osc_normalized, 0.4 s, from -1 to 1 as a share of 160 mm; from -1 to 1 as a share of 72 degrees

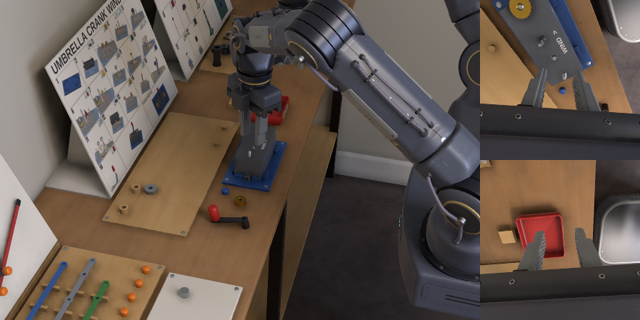R 493 -353 110, 0 0 -100, -100 -3 0, 38. L 498 -65 96, 0 1 -100, -84 54 0, 33. Base. Camera 147 1218 1010, 23 -77 -59, -96 -29 1

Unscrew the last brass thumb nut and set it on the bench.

[0.000, 0.000, 0.000, 0.000, 0.000, 0.000, 0.32, 0.011, -0.226, 0.027, -0.007, 0.001, -0.607, 0.39, 0.000, 0.000, 0.000]
